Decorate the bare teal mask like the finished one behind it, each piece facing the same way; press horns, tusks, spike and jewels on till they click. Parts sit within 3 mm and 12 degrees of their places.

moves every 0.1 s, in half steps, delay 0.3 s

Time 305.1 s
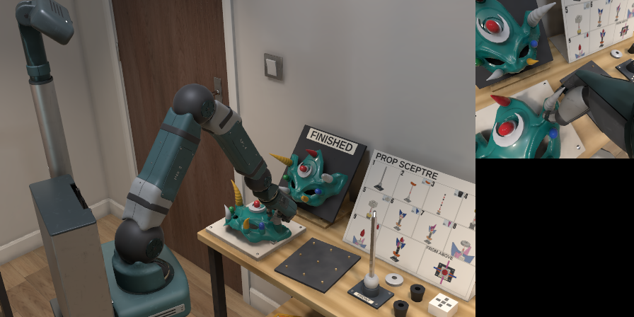C527 R516757653474580555592538489017t515525624i515569626m507544571e467635587

R498500499507490485500m500500502
R498500499512486475500
R498500499515482467500
R496500499516482463500
R496500501515484465500t501501500i500498500
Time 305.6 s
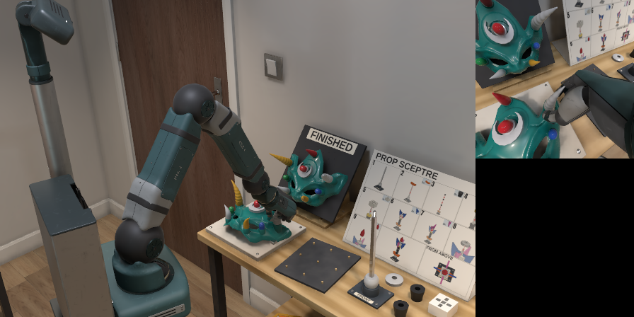C527 R516757653477580556595531494017t515524624i515569626m507544574e467635587

R496500501511488472500t500505499i500494499m500500499
R497500501507492479500t500505500i500494500m499500500
R500500500504496489500t500510500i500495500
R500500500t500503500i500496500m500500501
Ri500496499
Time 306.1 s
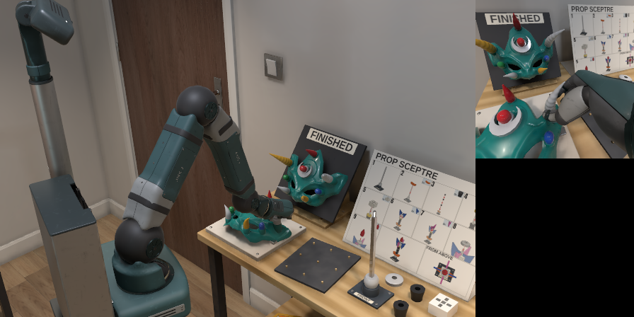C527 R516757653491577563599503510013t515527624i515566625m507544574e469637589

R500500500500500500500t502519493i503479492m500500498
Rt504536483i507464481m500500497
R500500500t506544475i509458473m500500497
R499504502m500500497
R499508504t506543475i509457473m500500497
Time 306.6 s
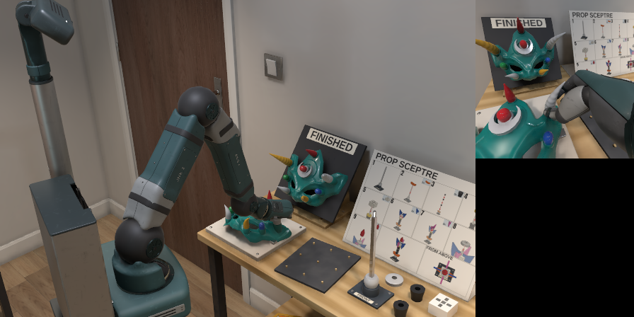C527 R516757653493577564599500511006t515531624i515562625m506544573e469637590

R501512504t506542476m500500497
R501516504i509456472m500500497
R500520506
R501522509i509457473m500500497
R501526509
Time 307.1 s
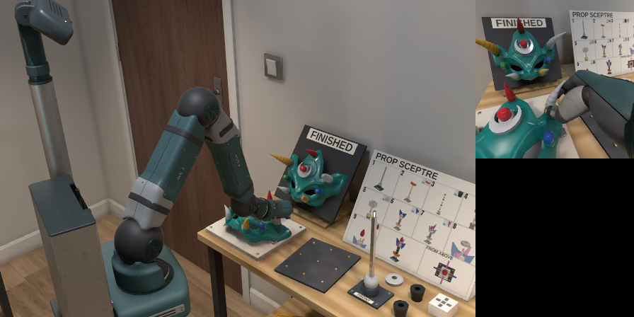C527 R516758654493576564599500511005t516533623i516562625m506544568e470638590

R501528509497498501500m500500497
hold
hold
Ri509456473m500501499
hold
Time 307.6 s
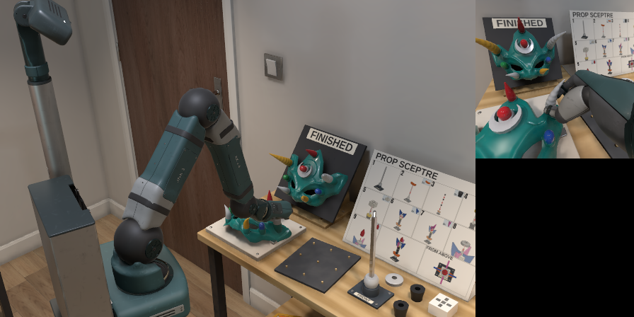C527 R516758654493576565599499512004t517534623i516563625m507544564e470639591

R501524509
R502518507
R501510504
R501504503499500502500
R499500502
R499496502
R499496502
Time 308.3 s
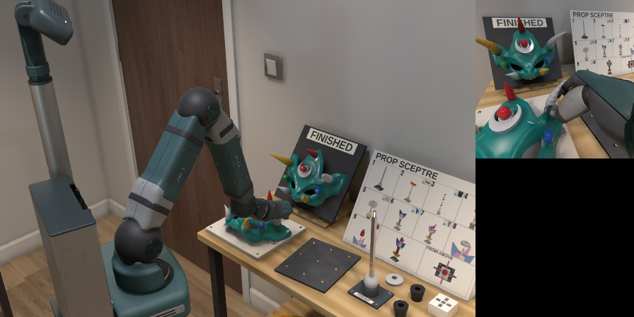C527 R516758653493576564599499512005t517534623i516563625m507545563e470638591

R499496502500500500500
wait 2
R499498502t503523491i505475490
R500502500t500501500i500499500
Rt500498500i500502500
Rt500497500i500504500
Rt500492500i500507500m500500502
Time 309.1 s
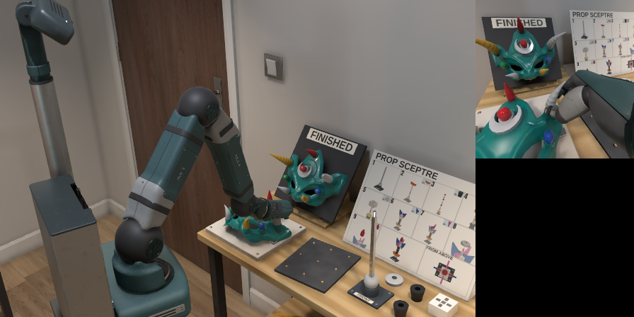C527 R516758653493576564599500511005t516533623i515563625m507545563e469638590

Rt500491500i500508500m500501504
R498500499t500494500i500503500m500500506
R500484494m500500506
R502464486500502500500t500500501i500498500m500499505
R502446480500504500500m500499504
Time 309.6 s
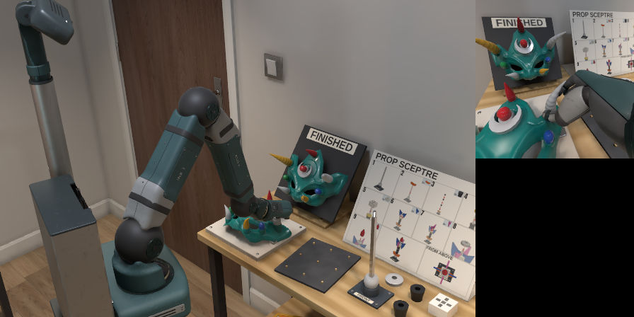C527 R516758653493576564599500511020t515524624i515572625m507545566e470638590

R501436477m500499503
R500428479498502499500
R500422481
R489422482488494498500m500500501
R478424484478484495500t500499500i500501500
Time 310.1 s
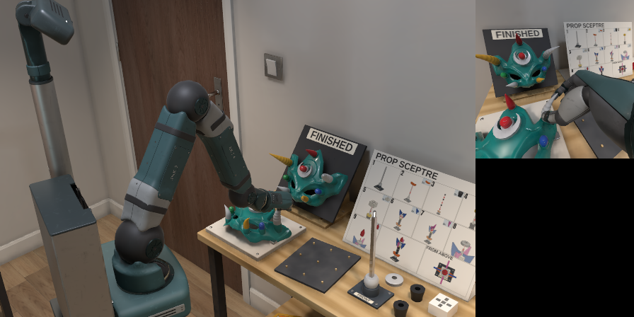C527 R516746649494576564600500509019t515523625i515571625m507544573e464631583

R473426487473476493500
R473430487471474493500
R471434486471474493500
R471436486473472493500
R470436488473472493500
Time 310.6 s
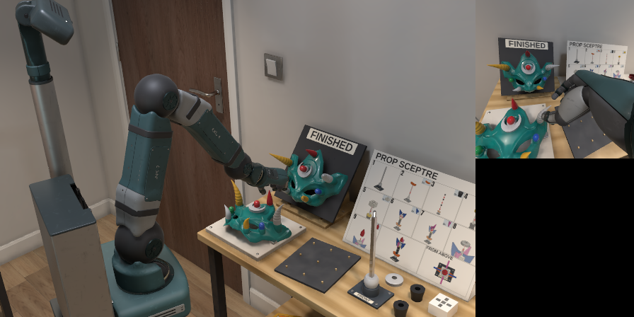C527 R513729645492584553598498518020t515522625i515572625m507544574e449621567

R470436488475472494500
R470438488475472494500
R470440488475470494500
R470438488477470495500
R472438489476470497500
